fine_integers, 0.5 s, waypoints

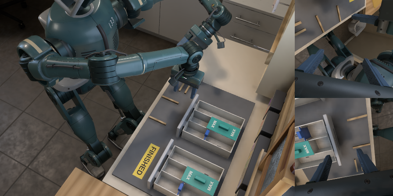R 436 125 175, 0 -1 -100, -97 -23 0, 60. L 334 230 225, -25 -72 -65, -22 -61 76, 92. Base. Camera 810 -496 1108, -40 44 -81, 73 68 0
43565,12481,17541,24595,-19383,148,6016,33444,23017,22536,22445,-3917,-1674,9240,0,0,0

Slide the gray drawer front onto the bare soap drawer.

done
